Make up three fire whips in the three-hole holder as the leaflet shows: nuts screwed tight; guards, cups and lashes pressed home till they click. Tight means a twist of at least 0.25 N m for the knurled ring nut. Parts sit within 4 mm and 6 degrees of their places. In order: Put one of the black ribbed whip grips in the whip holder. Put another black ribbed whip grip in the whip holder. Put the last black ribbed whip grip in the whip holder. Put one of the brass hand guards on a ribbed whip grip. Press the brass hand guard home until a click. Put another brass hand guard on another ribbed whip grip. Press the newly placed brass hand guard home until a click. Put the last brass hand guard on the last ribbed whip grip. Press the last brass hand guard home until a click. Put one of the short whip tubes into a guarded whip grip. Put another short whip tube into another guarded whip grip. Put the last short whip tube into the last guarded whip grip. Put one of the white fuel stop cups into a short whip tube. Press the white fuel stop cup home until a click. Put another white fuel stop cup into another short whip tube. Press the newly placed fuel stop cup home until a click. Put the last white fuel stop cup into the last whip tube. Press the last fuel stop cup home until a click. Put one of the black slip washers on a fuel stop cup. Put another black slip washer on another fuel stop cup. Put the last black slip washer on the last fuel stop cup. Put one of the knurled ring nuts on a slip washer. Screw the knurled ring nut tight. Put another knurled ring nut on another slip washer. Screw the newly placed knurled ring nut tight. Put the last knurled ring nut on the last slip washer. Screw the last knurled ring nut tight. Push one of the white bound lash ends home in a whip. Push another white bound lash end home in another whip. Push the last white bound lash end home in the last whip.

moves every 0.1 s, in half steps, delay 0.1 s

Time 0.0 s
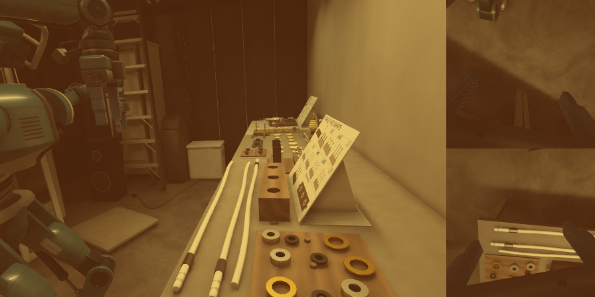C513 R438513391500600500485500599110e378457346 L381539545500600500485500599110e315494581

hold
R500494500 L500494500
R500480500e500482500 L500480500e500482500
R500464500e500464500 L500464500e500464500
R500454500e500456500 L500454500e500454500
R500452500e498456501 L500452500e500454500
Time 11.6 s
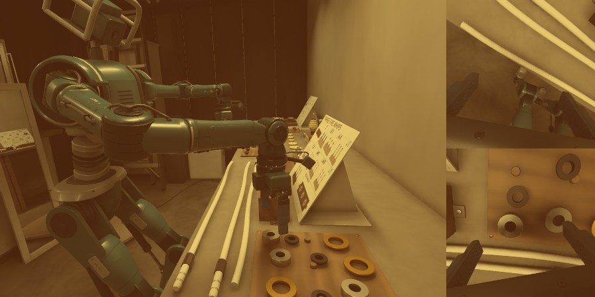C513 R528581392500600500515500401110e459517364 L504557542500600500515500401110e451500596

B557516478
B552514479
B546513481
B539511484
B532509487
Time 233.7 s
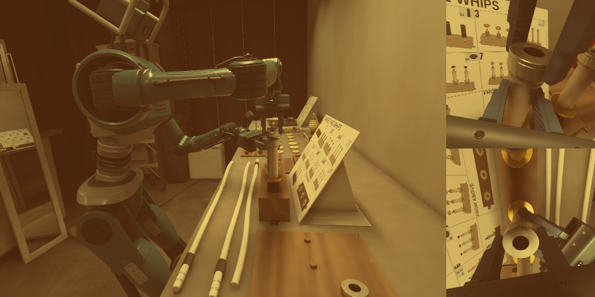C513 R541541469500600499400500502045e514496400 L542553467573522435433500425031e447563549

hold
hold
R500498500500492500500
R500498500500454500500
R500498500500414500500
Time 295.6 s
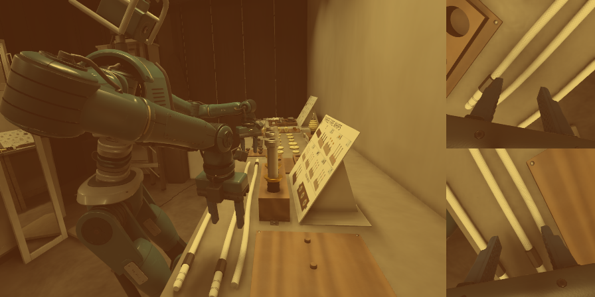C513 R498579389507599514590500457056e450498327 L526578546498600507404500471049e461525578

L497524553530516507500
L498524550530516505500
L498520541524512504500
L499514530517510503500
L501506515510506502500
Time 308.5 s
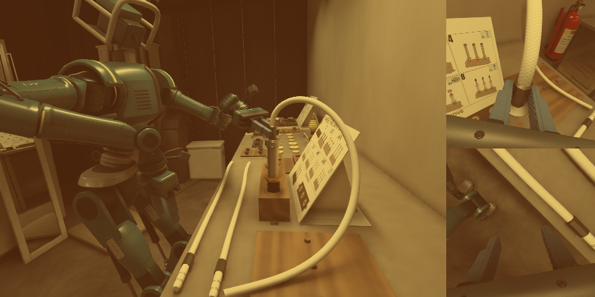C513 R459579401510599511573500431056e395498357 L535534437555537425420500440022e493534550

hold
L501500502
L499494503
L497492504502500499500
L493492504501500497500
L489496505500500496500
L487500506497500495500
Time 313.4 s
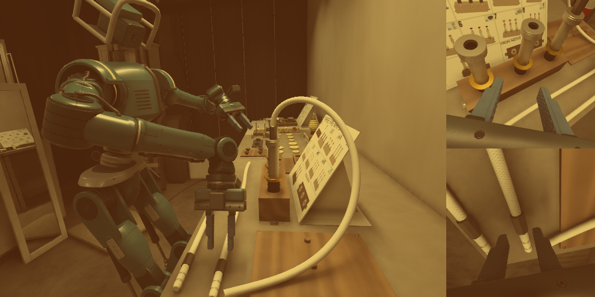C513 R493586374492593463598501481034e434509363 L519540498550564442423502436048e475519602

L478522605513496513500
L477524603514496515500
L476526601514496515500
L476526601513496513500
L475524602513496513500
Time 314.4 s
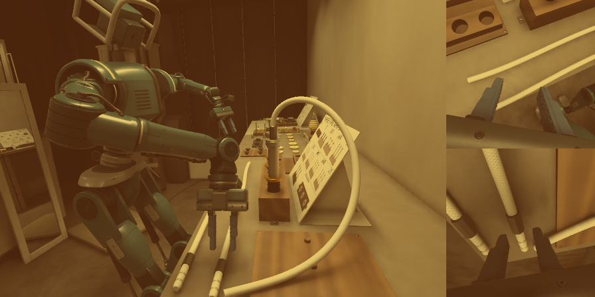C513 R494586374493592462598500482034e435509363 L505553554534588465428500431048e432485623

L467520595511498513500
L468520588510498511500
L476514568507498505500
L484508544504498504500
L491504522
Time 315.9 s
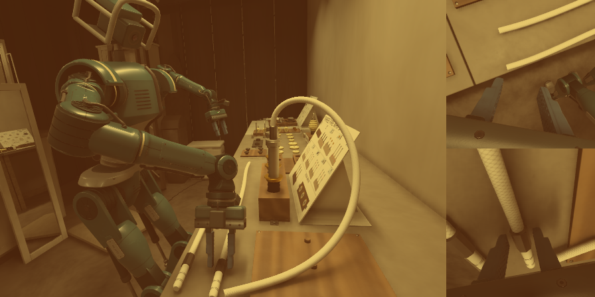C513 R492596372492592462598500481034e435513364 L495559582524594476430500429048e418474620

hold
hold
hold
R500500500500500500467
hold
hold
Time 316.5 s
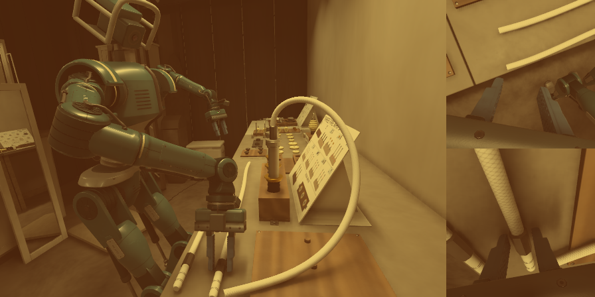C513 R492597372493592462598500481027e435513364 L495559582524594476430500429048e418474620

hold
hold
hold
R499482503502500499500
R498452510508500498500
R497424521516500496500e473464482
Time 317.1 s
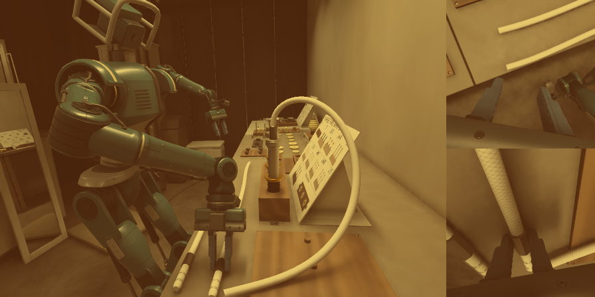C513 R492594372493593463598500481022e433511363 L495559581524594476430500429048e418474620

R495408534524500495500e465456479
R495400543530502494500
R495400547533502495500
R497400553530504494500
R499402556530504494500
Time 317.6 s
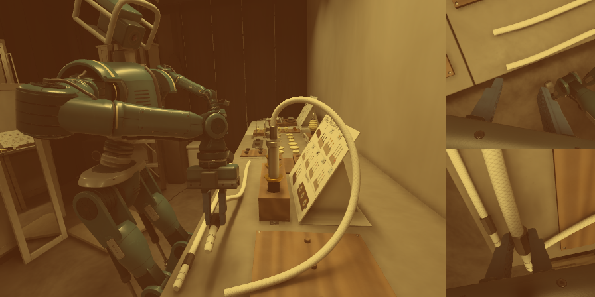C513 R491571382498599485598499480022e425503359 L495559582524594476430500429048e418474620

R502404562530504494500
R503406565530506492500
R505410569528508493500
R509412572526508494500
R511416577525510492500
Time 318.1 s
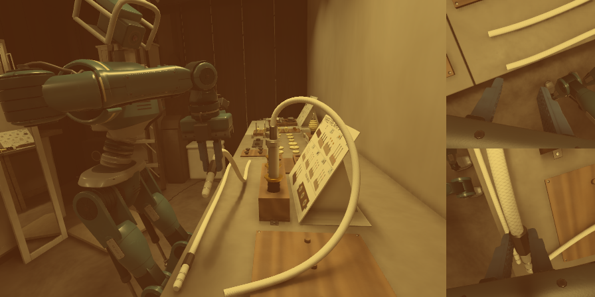C513 R491545399506599512597498474022e422498358 L495559582525594476430500429048e418474620

R512420579523510493500e521480505
R516424581523510493500e532474511
R518428585521512492500
R519432589521514492500
R523436591518514491500
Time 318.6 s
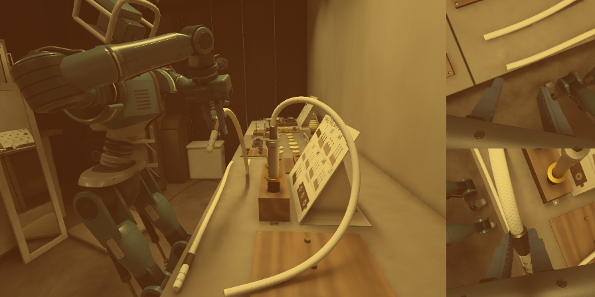C513 R495523422515594532593497464022e430492360 L495559582525594476430500429048e418474620

R526442592518516491500
R527450596520516490500
R530458597521516488500
R535466597522518485500
R537474598522520485500e547488532
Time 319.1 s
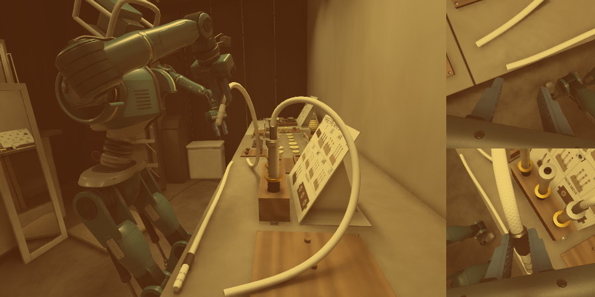C513 R503508448529585544586497450022e445487368 L495559582524594476430500429048e418474620

R539484597523520484500e548490539
R540494594522520482500e546494538
R541502591524522481500
R544510588523522479500
R544518585523520479500
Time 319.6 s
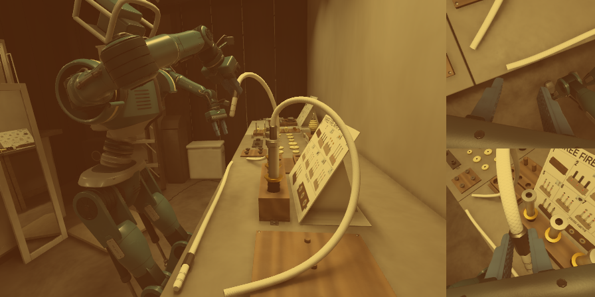C513 R514504475550569552574497433022e459485379 L495559582525594476430500429048e418474620

R545524581522520478500
R544528574521522479500
R543530568521520479500
R540534563520520481500
R529526544513514487500
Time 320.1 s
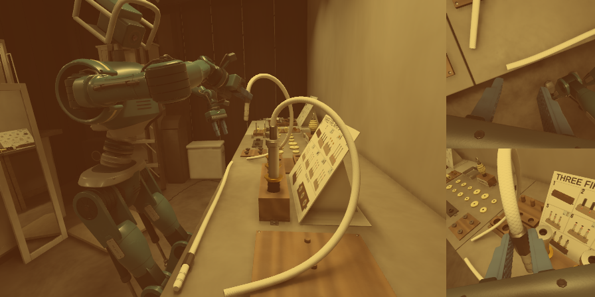C513 R526511497571547552560499420022e472496395 L495559582524594476430500429048e418474620

R513512518505506493500e509520522
R504504500e501500502
R501500497501502497500
hold
hold
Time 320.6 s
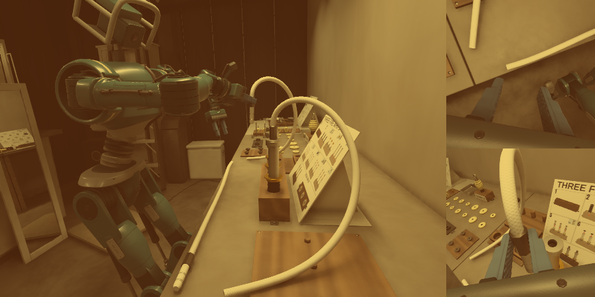C513 R529514503577539550554500416022e475502402 L495559582524594476430500429048e418474620

hold
hold
hold
hold
hold
R513500496501500497500
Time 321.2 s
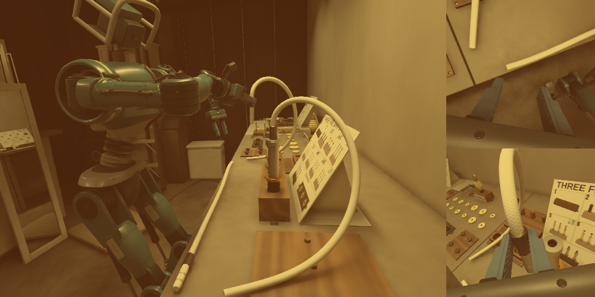C513 R529514503578539550554500416022e475502402 L495559582525594476430500429048e418474620

R528500493
R540498491503500496500
R550498489
R554498487503500496500
R552500488502500495500e500500500
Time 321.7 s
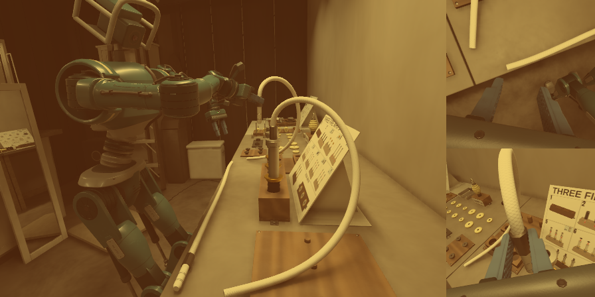C513 R538515501578537550554500416022e475503401 L495559582525594476430500429048e418474620

R538504490502500495500e500498500
R524506495e499502498
R513510496502500499500e499508498
R506514499e499514503
R502514499
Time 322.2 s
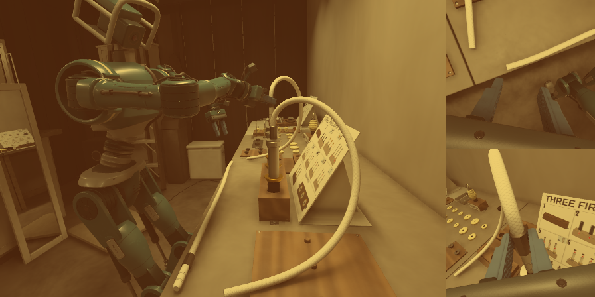C513 R547516498579535551554500416022e475503401 L495559582524594476430500429048e418475620

R498518501
R500532500
R500540500
R500550500
R500552500e494532501
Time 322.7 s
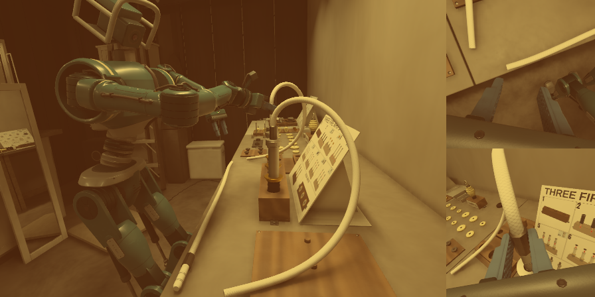C513 R547524498579535551554500416022e474509402 L495559582524594476430500429048e419474620

R500544500
R500530500
R500520500
R500510500
R500504500
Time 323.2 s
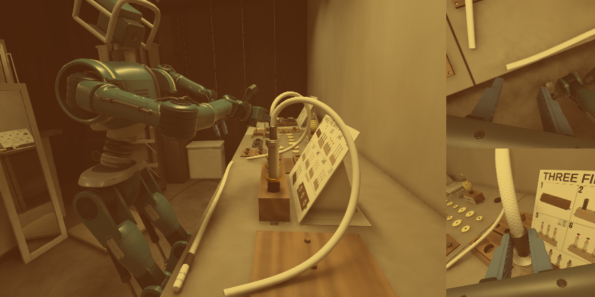C513 R547534498579534551554500416022e473516402 L495559582525594476430500429048e418474620

R500504500
hold
hold
hold
hold
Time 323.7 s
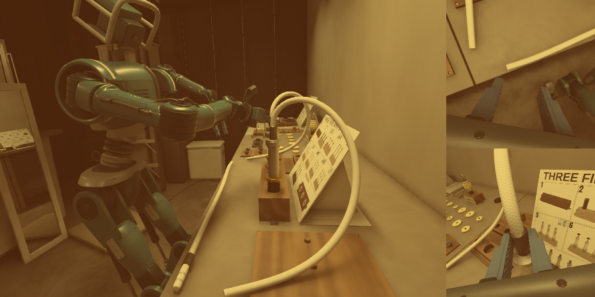C513 R547534498579534551554500416022e473517402 L495559582525594476430500429048e418474620

hold
R500512500
R500520500
R502526499e495522503
R502530499e491534504
R504530498
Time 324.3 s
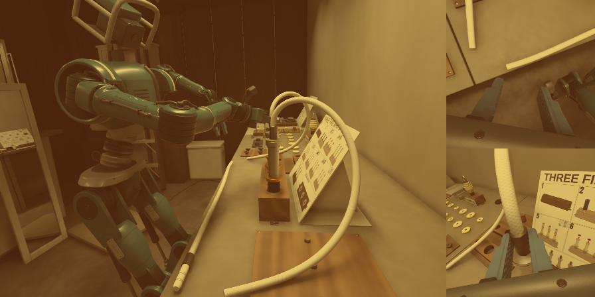C513 R547535498580532551554499416022e472519402 L495559581525594476430500429048e418474620

hold
R504522498
R504514498
R504508498
R502502499
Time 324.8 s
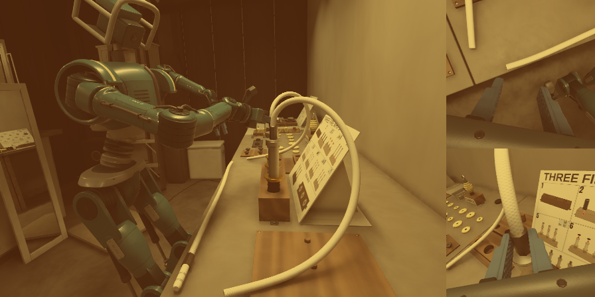C513 R547535498579533551554499416022e472521403 L495559582525594476430500429048e418474620

hold
hold
R499498498
R499494498
R497492499500500500500
R492490506500498496500e497512504
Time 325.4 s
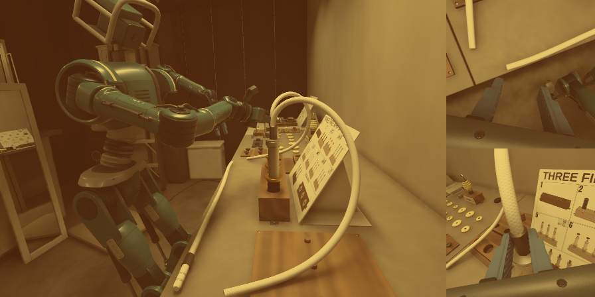C513 R547535498579534551554500416022e472520403 L495559582524594476430500429048e418474620

R482484522500496491500e477580529
R487488513502498490500e446648562
R496500488506502495500e431646568
R498502483505502497500e446592549
R499502489e470544530
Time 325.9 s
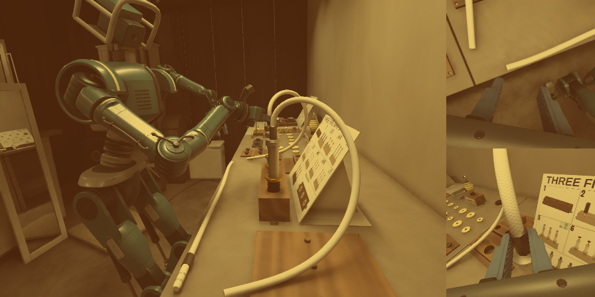C513 R545534499580531551555497416022e463543412 L495559582524594476430500429048e418474620

Re489516514
hold
hold
hold
hold
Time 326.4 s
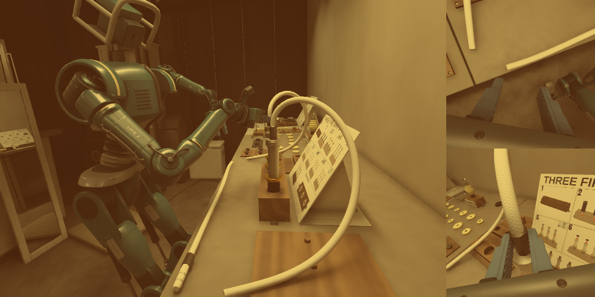C513 R545534498580530551554498416022e459549416 L495559582524594476430500429048e418474620

hold
R506500499
R513502498
R517500498
R518498500
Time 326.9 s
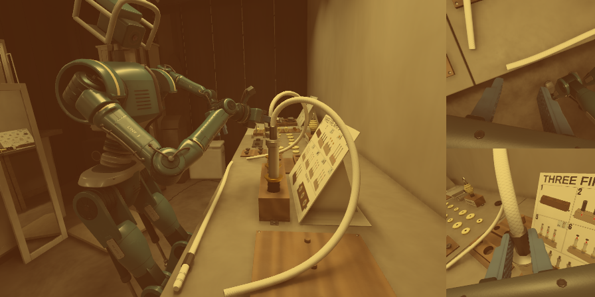C513 R546535498580532551554499416022e459548417 L495559582524594476430500429048e418474620

R515498499
R511496499498500496500
hold
hold
hold
